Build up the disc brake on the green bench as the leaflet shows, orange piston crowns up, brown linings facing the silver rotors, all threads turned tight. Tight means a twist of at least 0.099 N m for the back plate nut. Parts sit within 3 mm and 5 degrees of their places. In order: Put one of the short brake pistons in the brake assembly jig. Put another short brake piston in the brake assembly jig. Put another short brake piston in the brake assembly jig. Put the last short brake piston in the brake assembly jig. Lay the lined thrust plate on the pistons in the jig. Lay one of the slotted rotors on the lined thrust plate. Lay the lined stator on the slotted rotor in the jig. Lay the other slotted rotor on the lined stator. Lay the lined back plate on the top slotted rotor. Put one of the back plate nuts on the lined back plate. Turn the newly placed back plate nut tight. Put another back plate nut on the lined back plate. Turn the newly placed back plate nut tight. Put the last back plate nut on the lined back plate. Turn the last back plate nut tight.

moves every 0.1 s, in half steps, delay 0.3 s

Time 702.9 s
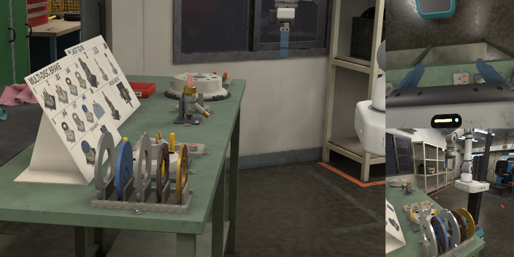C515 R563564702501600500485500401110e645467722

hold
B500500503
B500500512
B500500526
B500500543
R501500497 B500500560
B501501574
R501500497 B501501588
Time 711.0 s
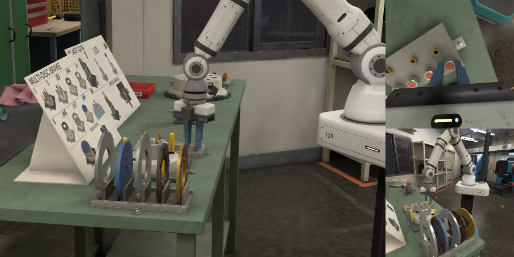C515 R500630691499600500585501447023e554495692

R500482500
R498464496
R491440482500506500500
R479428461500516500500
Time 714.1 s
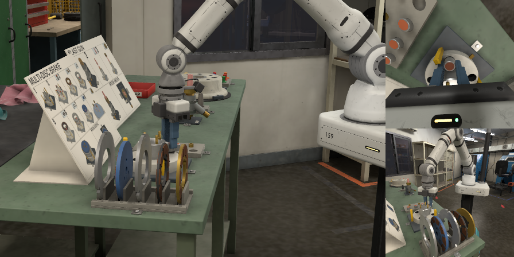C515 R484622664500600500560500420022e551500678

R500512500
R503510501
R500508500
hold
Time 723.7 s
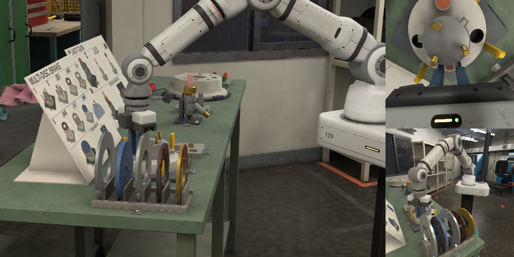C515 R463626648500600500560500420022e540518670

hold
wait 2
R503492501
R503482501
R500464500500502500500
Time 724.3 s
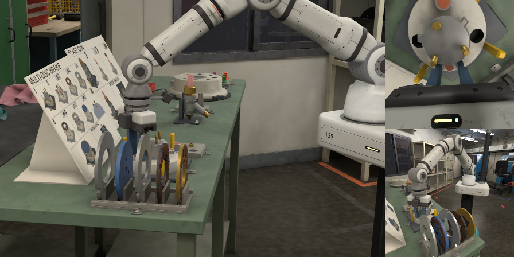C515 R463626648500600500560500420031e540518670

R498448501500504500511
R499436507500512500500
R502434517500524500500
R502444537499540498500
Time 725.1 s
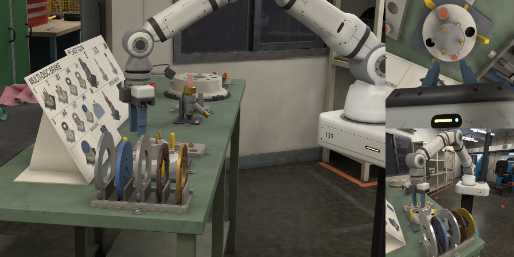C515 R463609653500600500541500409042e544510673

R498522597500584500500
R498536592500582500500
R501544589500578500500
R501548584500574500500
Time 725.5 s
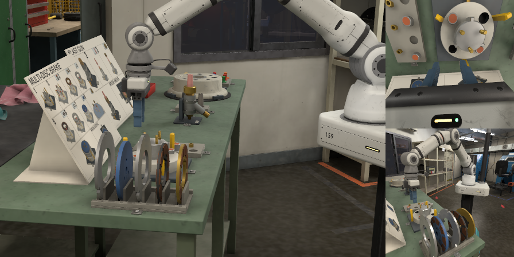C515 R463608671500600500485500401042e545507682

R499546579500568500500
R499536561500554500500
R500524540500536500500
R500510518500518500500
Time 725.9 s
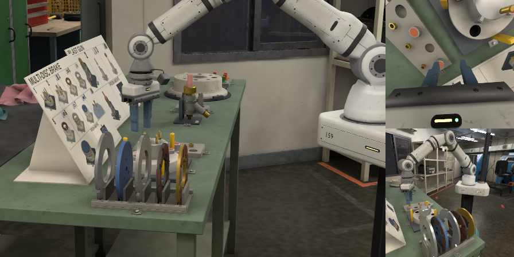C515 R463617689500600500436500423042e542509690

hold
R500500500
hold
hold
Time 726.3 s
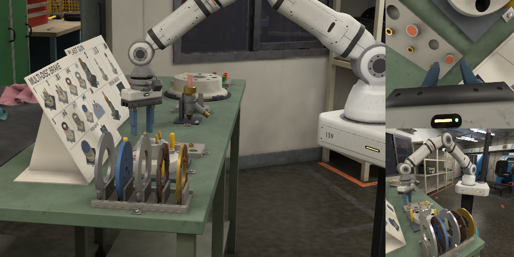C515 R462622696501600499420500440042e540512695

R500506500
R500516500501500502500
R500528500
R502534499
R502532499
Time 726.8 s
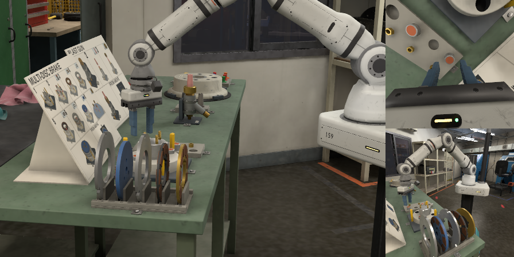C515 R463623696500600500420500440042e540512695

R503524501
hold
R500502500
hold
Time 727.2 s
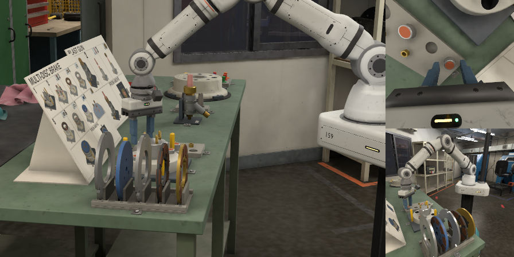C515 R463629696500600500420500440042e538515695

R500500500500500500460
R500500500500500500460
R500500500500500500460
hold
R500500500500500500467
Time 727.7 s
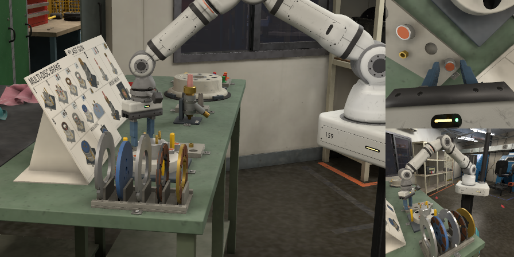C515 R463630696500600500420500440042e538516695

hold
hold
hold
hold
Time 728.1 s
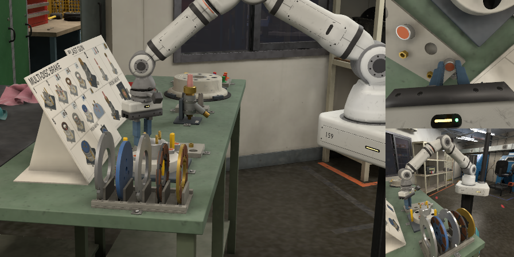C515 R463630696500600500420500440023e538516695

hold
R501486502
R502472499
R502456486
R504450467
R504460436
R508474407
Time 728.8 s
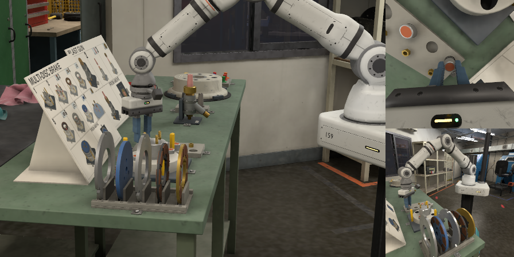C515 R463626696500600500420500440022e539514695

R509486391
R508486394
R507490419500500500500
R505494446
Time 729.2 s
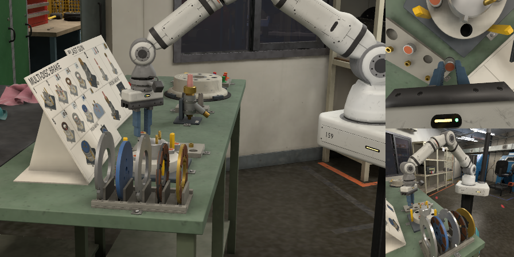C515 R464619681500600500420500440022e542510689

R503498474
hold
hold
hold
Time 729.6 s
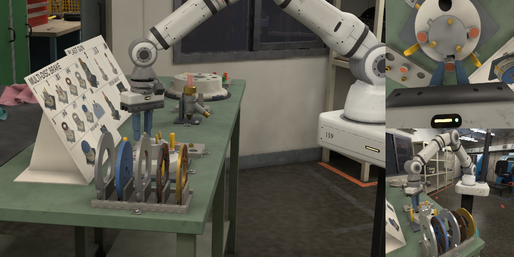C515 R465618666500600501420500440022e543509680

hold
R501502502
R503504501
R503508501
R502510499
R502510499
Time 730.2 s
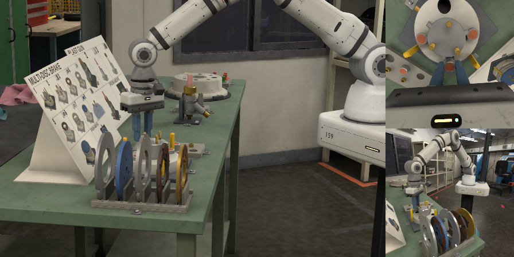C515 R465618666500600501420500440022e543510680

R500510500
R500510500
R500510500
R500510500
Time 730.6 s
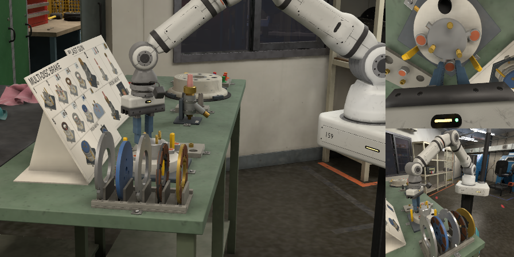C515 R466620666500600501420500440022e543510679

R500510500
R500512500
R500512500
R503510501
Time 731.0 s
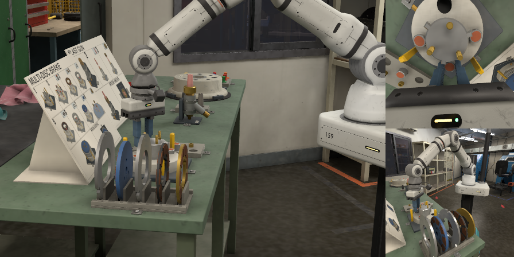C515 R466622666500600501420500440022e542511679

R500508500
R500508500
R500506500
hold
